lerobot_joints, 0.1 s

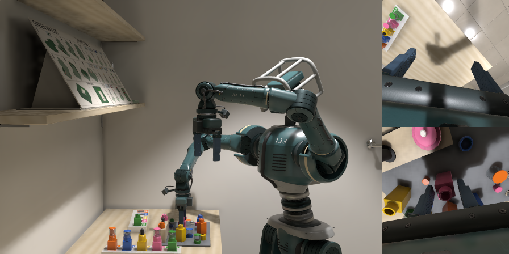R joints 95 80 -124 122 -106 66 81, 323 -359 917, 0 -1 -100, -60 -80 1, 46. L joints 131 23 -112 75 127 -97 47, 488 130 1289, 0 0 -100, 0 100 0, 110. Torso joints 487. Base. Camera 1217 1366 1485, -48 -88 -7, -88 48 0
{"right_j1.pos": 95.0, "right_j2.pos": 80.5, "right_j3.pos": -124.1, "right_j4.pos": 121.7, "right_j5.pos": -105.9, "right_j6.pos": 65.6, "right_j7.pos": 81.1, "right_grip.pos": 42, "left_j1.pos": 131.4, "left_j2.pos": 23.4, "left_j3.pos": -112.0, "left_j4.pos": 75.5, "left_j5.pos": 127.0, "left_j6.pos": -96.6, "left_j7.pos": 46.8, "left_grip.pos": 100, "t1.pos": 487.3, "forward.pos": 0.0, "left.pos": 0.0, "turn_left.pos": 0.0}

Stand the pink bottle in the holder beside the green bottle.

{"right_j1.pos": 94.9, "right_j2.pos": 80.5, "right_j3.pos": -124.0, "right_j4.pos": 121.7, "right_j5.pos": -105.9, "right_j6.pos": 65.7, "right_j7.pos": 81.1, "right_grip.pos": 24, "left_j1.pos": 131.5, "left_j2.pos": 23.4, "left_j3.pos": -112.0, "left_j4.pos": 75.5, "left_j5.pos": 127.0, "left_j6.pos": -96.6, "left_j7.pos": 46.8, "left_grip.pos": 100, "t1.pos": 487.3, "forward.pos": -0.1, "left.pos": 0.1, "turn_left.pos": 0.0}
